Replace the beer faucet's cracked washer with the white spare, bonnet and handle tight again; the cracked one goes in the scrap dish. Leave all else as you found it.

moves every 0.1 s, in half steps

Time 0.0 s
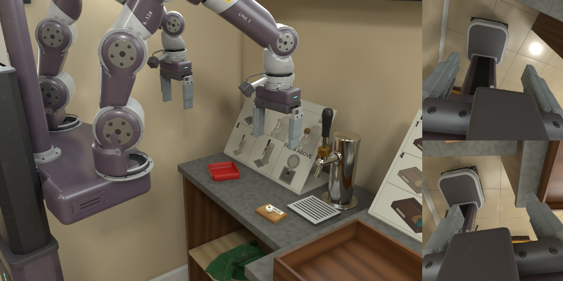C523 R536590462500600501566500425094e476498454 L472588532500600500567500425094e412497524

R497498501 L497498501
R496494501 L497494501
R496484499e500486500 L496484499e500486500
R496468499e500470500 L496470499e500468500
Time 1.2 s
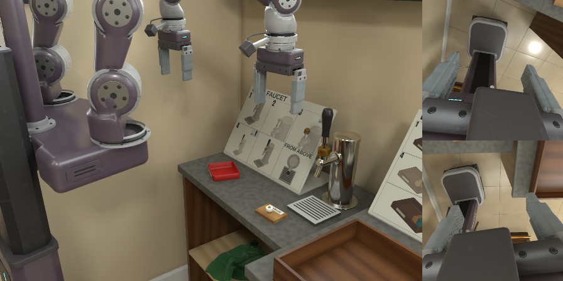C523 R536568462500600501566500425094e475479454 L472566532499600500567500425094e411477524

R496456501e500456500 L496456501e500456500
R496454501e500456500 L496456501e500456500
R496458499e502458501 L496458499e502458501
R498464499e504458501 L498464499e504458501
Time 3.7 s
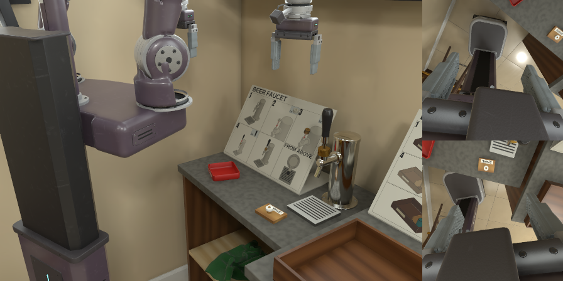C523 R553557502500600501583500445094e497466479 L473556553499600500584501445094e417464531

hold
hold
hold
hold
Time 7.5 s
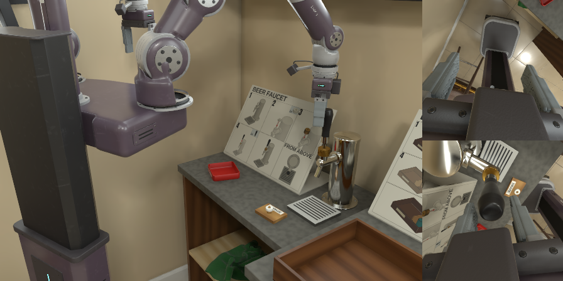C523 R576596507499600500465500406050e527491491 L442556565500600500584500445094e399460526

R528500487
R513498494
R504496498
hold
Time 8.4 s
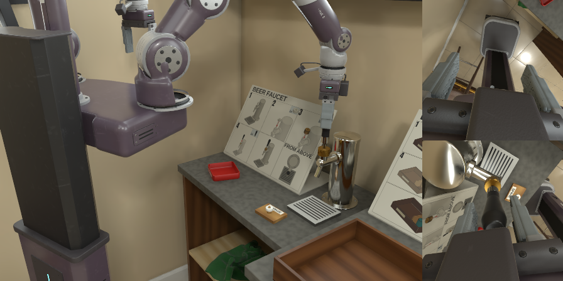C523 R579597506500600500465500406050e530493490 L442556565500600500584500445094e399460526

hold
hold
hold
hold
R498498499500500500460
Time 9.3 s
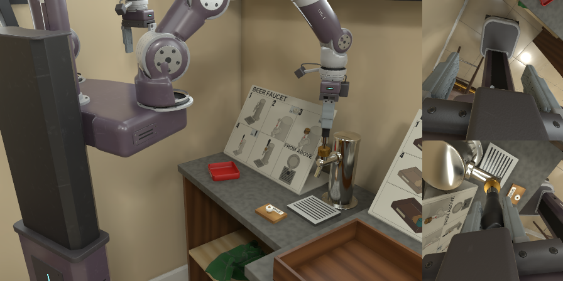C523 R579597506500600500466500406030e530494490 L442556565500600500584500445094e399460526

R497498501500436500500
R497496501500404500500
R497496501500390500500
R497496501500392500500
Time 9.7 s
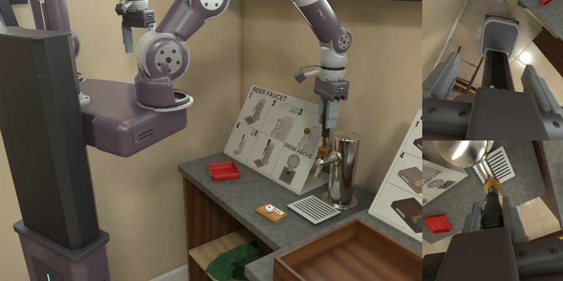C523 R579597506500600500533500405030e530494490 L442556565500600500584500445094e399460526

R498498499500392500500
R498498499500392500500
R498498499500392500500
R498498499500392500500
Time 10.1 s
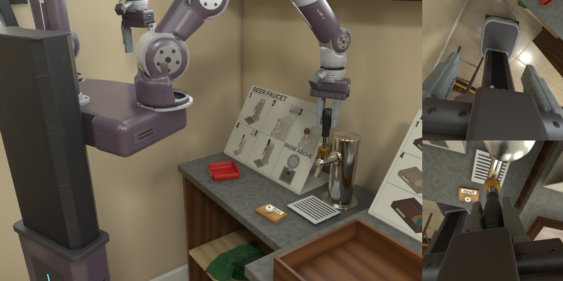C523 R579597506501600500590499456030e530494490 L441556565500600500584500445094e399460526

R498496499502390501500
R498496499499392502500
R498496499499392502500
R499496497499392502500
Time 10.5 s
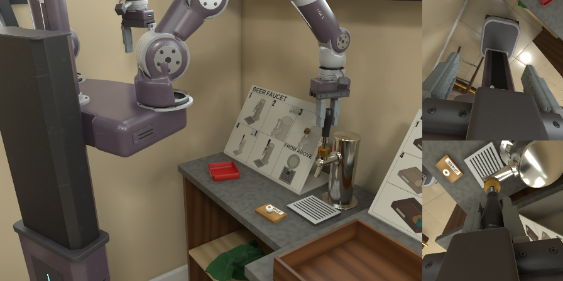C523 R579597506501600500595499532030e530493490 L441556565500600500584500445094e399460526

R499498497501390503500
R499498497501392503500
R499498497499392502500
R501498498499392502500
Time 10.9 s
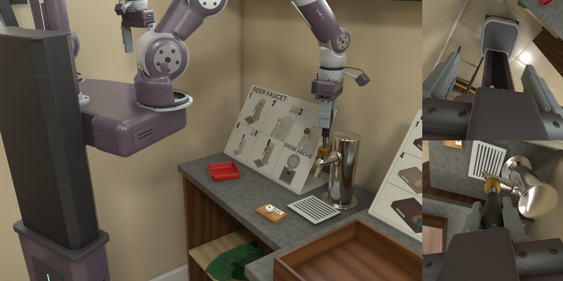C523 R579597506501600501544499590030e530493489 L441556565500600500584500445094e399460526

R501498498499390502500
R501498498497416501500
R501498498497458501500
hold
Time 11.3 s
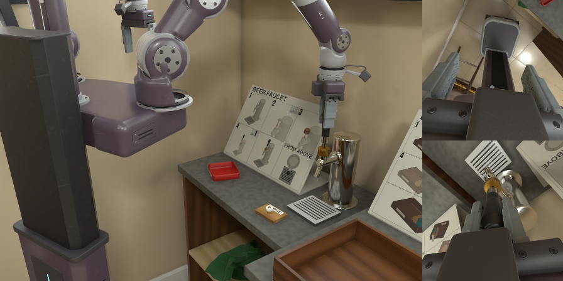C523 R579597506500600501497499600030e530493489 L441556565500600500584500445094e399460526

hold
R498498499500500500500
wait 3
R498498499500500500500
hold
hold
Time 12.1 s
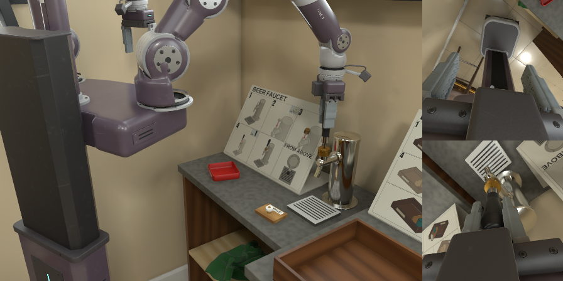C523 R579597506500600501496499600030e530493489 L441556565500600500584500445094e399460526

hold
R498498499500500500512
hold
hold
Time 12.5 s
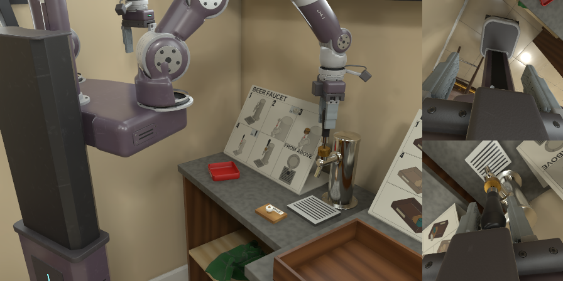C523 R579597506500600501496499600042e530493489 L442556565500600500584500445094e399460526

R498498499498530499500
R498496499498574499500
R497496501500602500500
R497496501500612500500
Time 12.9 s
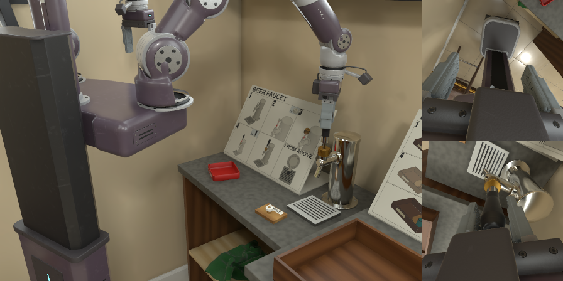C523 R579597506500600500548500588042e530493489 L442556565500600500584500445094e399460526

R498498499498612499500
R498498499499612497500
R498498499501614498500
R496496499500614500500
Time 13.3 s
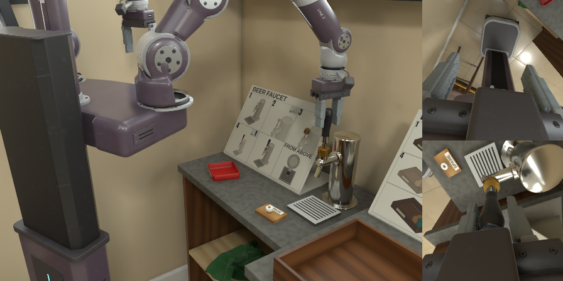C523 R580597506500600500597500525042e530494489 L442556565500600500584500445094e399460526

R496498499500612500500
R497498501498612499500
R498498499500610500500
R497498498501614498500
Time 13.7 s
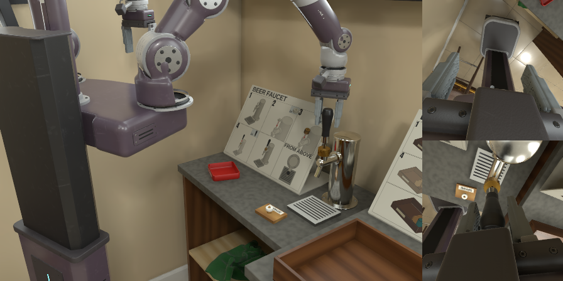C523 R580597506500600500585500448042e530494490 L442556565500600500584500445094e399460526

R497498498501612498500
R496496499500614500500
R496496499500614500500
R497498501500612500500
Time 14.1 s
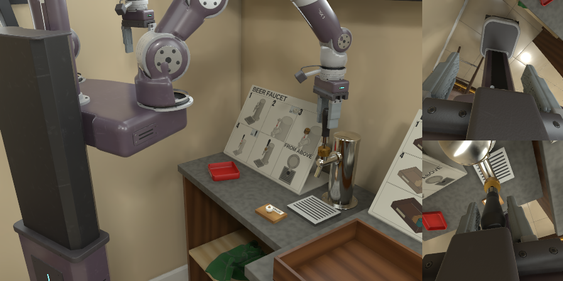C523 R579597506500600500520500402042e530494489 L442556565500600500584500445094e399460526

R497498501500612500500
R497498498498612499500
R497498498499612497500
R496498499501614498500
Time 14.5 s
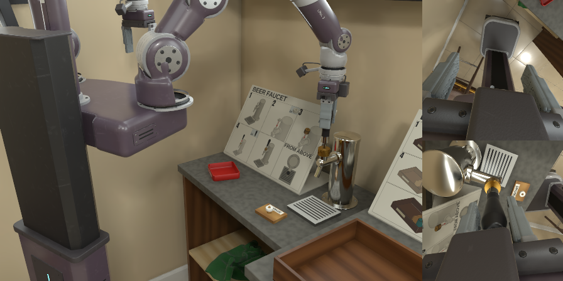C523 R579597506500600500442500418042e530494490 L442556565500600500584500445094e399460526

R497496501501612498500
R498496499500612500500
R498498499500612500500
R498498499499612497500
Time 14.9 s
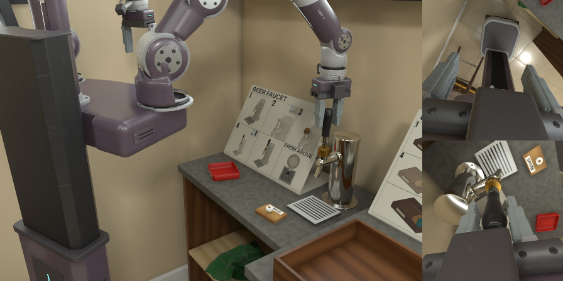C523 R580597506500600500401500486042e530494489 L442556565500600500584500445094e399460526

R496498499499612497500
R496496499501612498500
R496496499500612500500
R498496499500612500500
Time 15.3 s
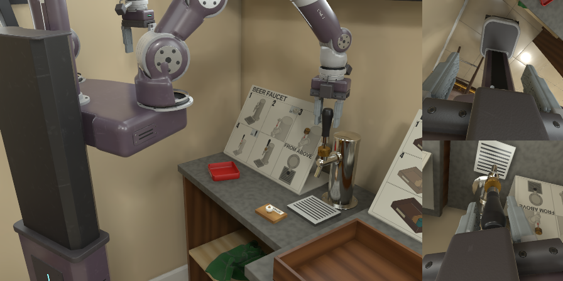C523 R579597506500600500421500562042e529494489 L441556565500600500584500445094e399460526

R498498499498586499500
R498498499498540499500
hold
R497496501501500498500
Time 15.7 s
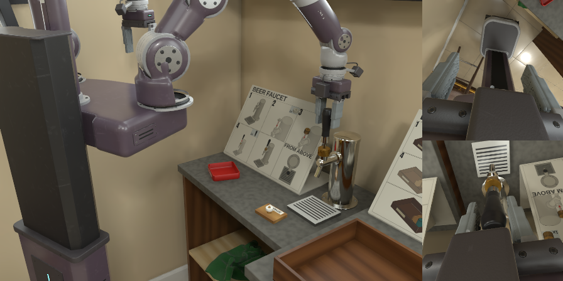C523 R580597506500600499442500581042e530494490 L442556565500600500584500445094e399460526

hold
hold
R497498498500500500460
R497498498500500500460
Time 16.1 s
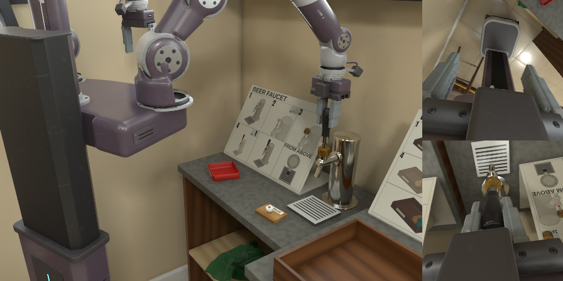C523 R579597506500600500442500581030e529494489 L442556565500600500584500445094e399460526

R498498499500500500470
hold
hold
R498498499500472500500
R497498498500428500500
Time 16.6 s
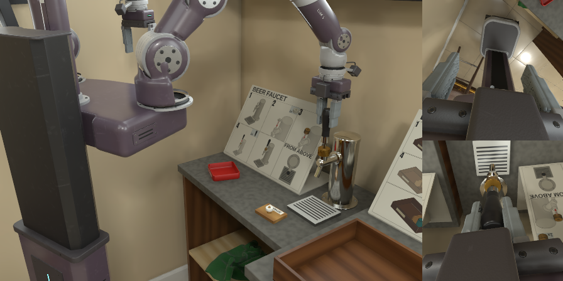C523 R579597506500600500431500573030e529494489 L441556565500600500584500445094e399460526

R497496498500398500500
R497496498499386502500
R497494498501386503500
R497494498501388503500
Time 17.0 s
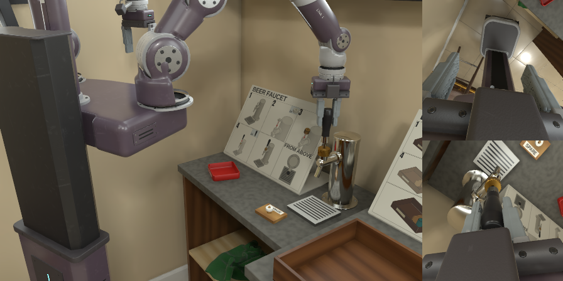C523 R579597506501600500400501501030e529494489 L441556565500600500584500445094e399460526

R497494498501388503500
R499494497501386503500
R499494497501388503500
R499494497499388502500
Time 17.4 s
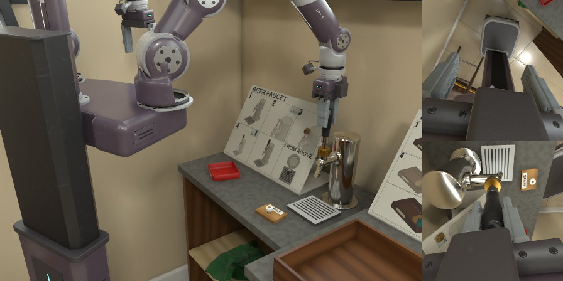C523 R579597506501600501431501428030e529494489 L441556565500600500584500445094e398460526

R499494497499388502500
R499494497499386502500
R501494498499386502500
R501494498497388501500
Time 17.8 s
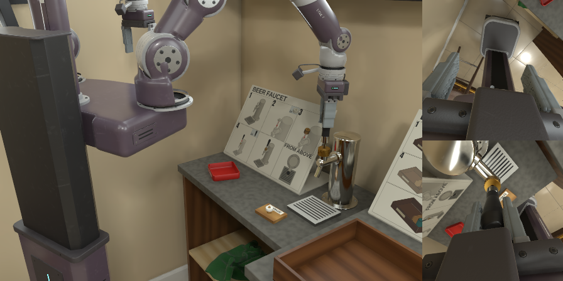C523 R579597506500600501505501400030e529494489 L441556565500600500584500445094e399460526

R501494498498390499500
R501494498498388499500
R500494500498386499500
R500494500500388500500
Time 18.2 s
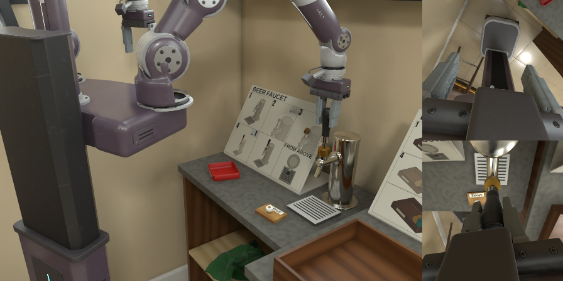C523 R579597505500600500576500435030e529494489 L442556565500600500584500445094e399460526

R500494500500386500500
R500494500500386500500
R499494502500388500500
R499494502500388500500
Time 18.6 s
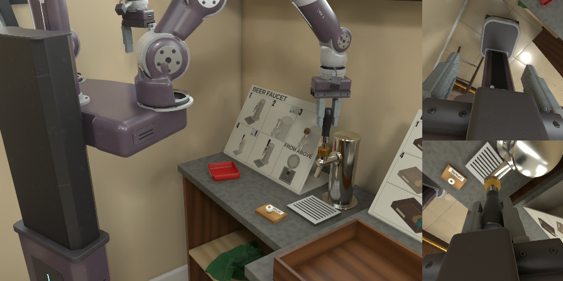C523 R579597505500600500599500511030e529494489 L442556565500600500584500445094e399460526

R499494502500388500500
R499494502500388500500
R497494501500388500500
R497494501499386502500
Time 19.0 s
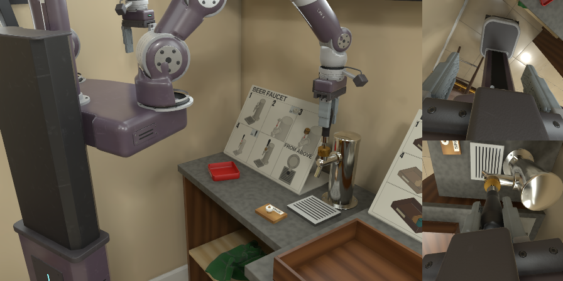C523 R579597506500600500560500580030e529494489 L442556565500600500584500445094e399460526

R497494501499388502500
R497494501499388502500
R496494499500416500500
R496494499500458500500
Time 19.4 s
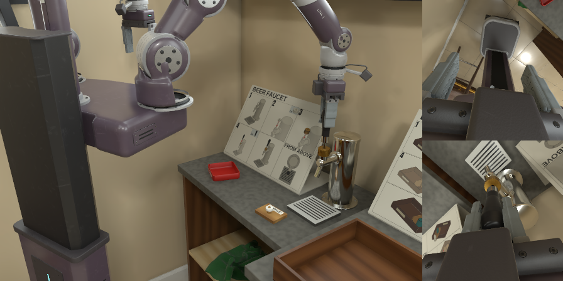C523 R580597506500600500497500600030e529494489 L442556565500600500584500445094e399460526

hold
hold
R496496499
hold
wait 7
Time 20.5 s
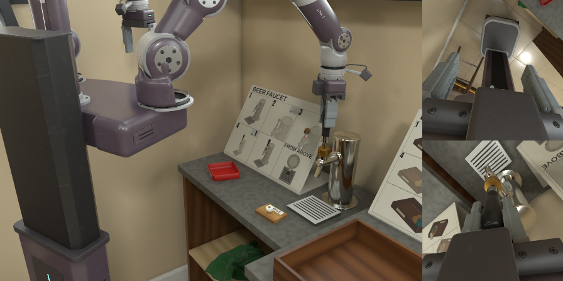C523 R579597506500600500495500600030e529494489 L442556565500600500584500445094e399460526

R496498499500500500512
hold
hold
hold
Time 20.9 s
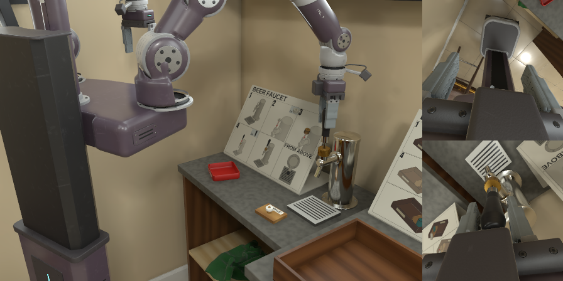C523 R579597506500600500495500600042e529494489 L441556565500600500584500445094e399460526

R498496499500514500500
R498496499500554500500
R498496499498592499500
R497498498498610499500
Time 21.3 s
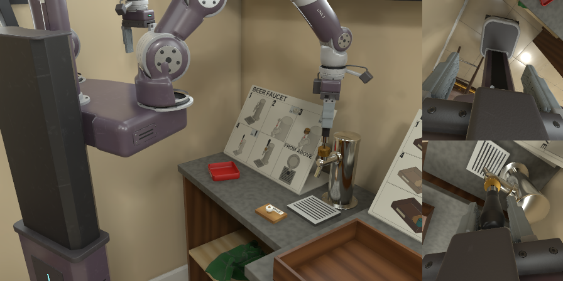C523 R580597506500600500540500592042e529494489 L442556565500600500584500445094e399460526

R496498499500612500500
R496498499501612498500
R498498499499614497500
R498498499498614499500
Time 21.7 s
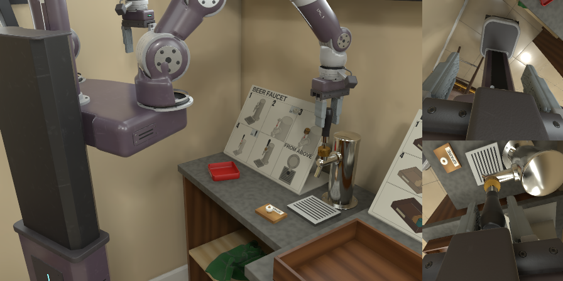C523 R580597506500600500594500534042e529494489 L442556565500600500584500445094e399460526

R497498501500614500500
R496498499500612500500
R497496498500612500500
R497496498501612498500
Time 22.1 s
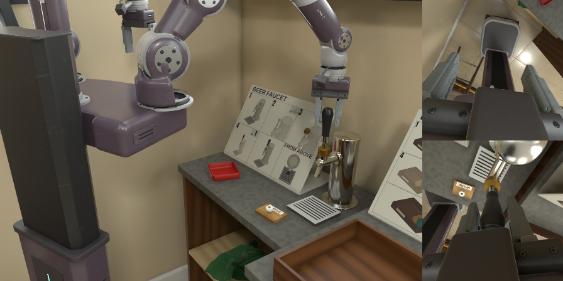C523 R579597506500600500589500455042e529494489 L442556565500600500584500445094e399460526

R498496499499614497500
R497498501500612500500
R497498501500612500500
R496498499500612500500
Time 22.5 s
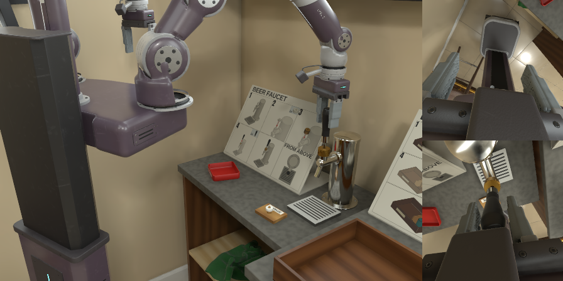C523 R580597506500600500528500404042e529494489 L442556565500600500584500445094e399460526

R496498499500614500500
R497498498501612498500
R497498498499614497500
R498496499498614499500
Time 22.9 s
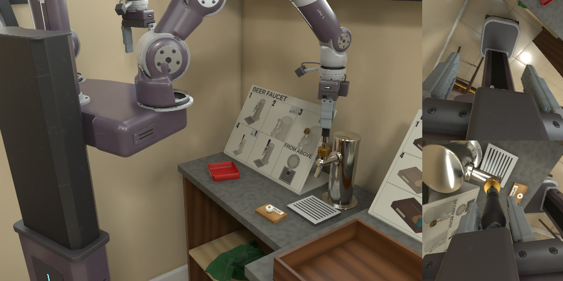C523 R579597506500600500449500414042e529494489 L442556565500600500584500445094e399460526

R497496501500612500500
R497498501501612498500
R496498499501612498500
R497498498500612500500
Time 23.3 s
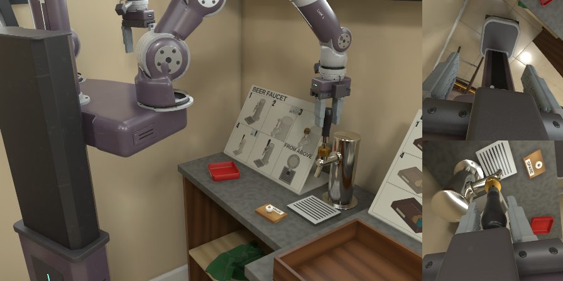C523 R579597506500600500403500478042e529494489 L442556565500600500584500445094e399460526

R497496498498612499500
R498496499498612499500
R497498501499612497500
R497498501501612498500
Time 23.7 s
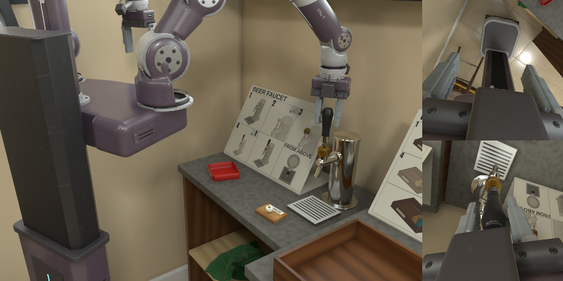C523 R579597506500600500417500555042e529494489 L442556565500600500584500445094e399460526

R496498499501600498500
R497496498500558500500
hold
R498498499500502500500
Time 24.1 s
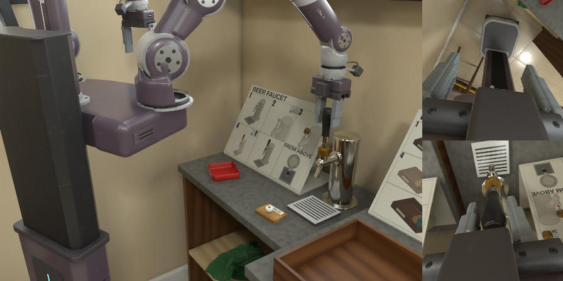C523 R579597506500600500442500581042e529494489 L442556565500600500584500445094e399460526

R497498501
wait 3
R497498498
R497498498
hold
R497496498
hold
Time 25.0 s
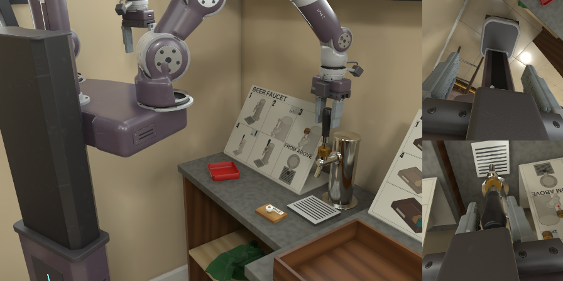C523 R579597505500600500442500581042e529494489 L442556565500600500584500445094e399460526

R496496499500500500460
R496498499500500500460
R498498499500500500460
hold
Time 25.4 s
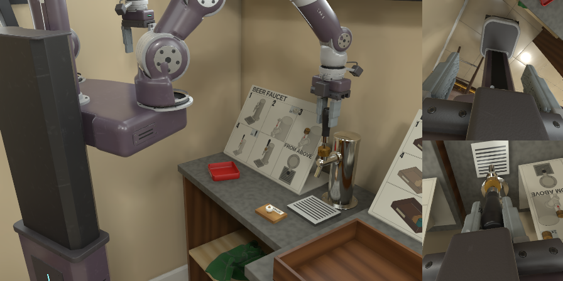C523 R579597506499600500442500581030e529494489 L441556565500600500584500445094e399460526

hold
R498498499501468498500
R498496499501424498500
R498496499500396500500
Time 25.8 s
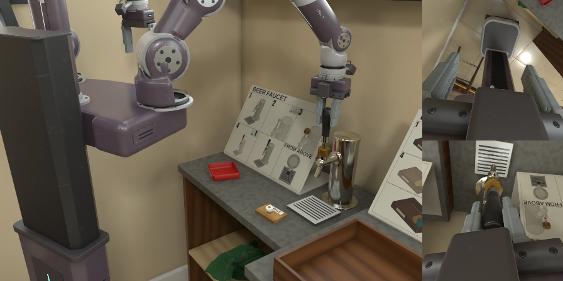C523 R579597506500600500417500556030e529494489 L442556565500600500584500445094e399460526

R498496499500388500500
R498494499500388500500
R497494498500386500500
R497494498500388500500
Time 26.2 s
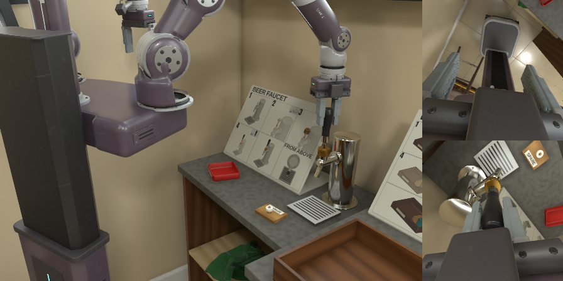C523 R579596506500600500402500479030e529494489 L442556565500600500584500445094e399460526

R497494498499388502500
R497494498499388502500
R497494498499386502500
R497494498499386502500
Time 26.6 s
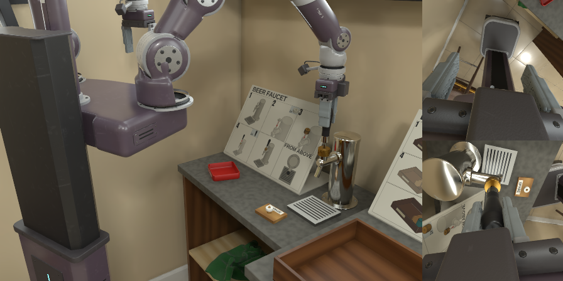C523 R579596506501600500448501415030e528494489 L442556565500600500584500445094e398460526

R497494498499388502500
R497494498499386502500
R497494498499386502500
R497494498497386501500
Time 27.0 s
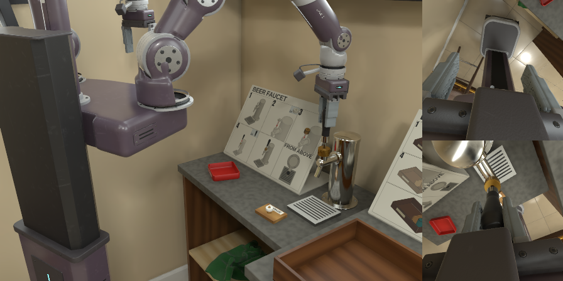C523 R579596506500600501527501404030e529494489 L442556565500600500584500445094e398460526

R497494498497388501500
R497494498500388500500
R497494498500386500500
R498494499500386500500
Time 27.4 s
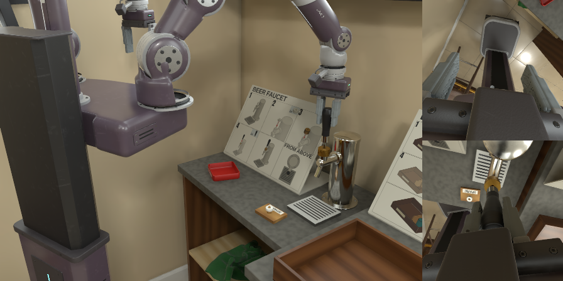C523 R579596506500600500588500453030e529494489 L442556565500600500584500445094e398460526

R497494498500388500500
R497494498500388500500
R497494498500390500500
R497494498500388500500
